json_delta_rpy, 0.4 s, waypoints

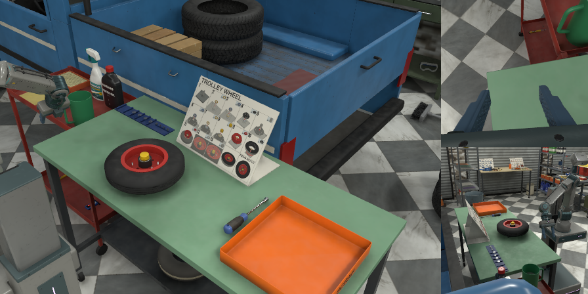R 400 -376 1030, 58 -4 -81, -6 -100 1, 63. Base. Camera -1118 274 1939, 56 -61 -57, -73 -68 1

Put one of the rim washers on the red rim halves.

{"arm": {"position": {"x": 0.0, "y": -0.8, "z": -0.5}}, "base": {"forward": 51.9, "left": -6.3, "turn_left": -14.4}}
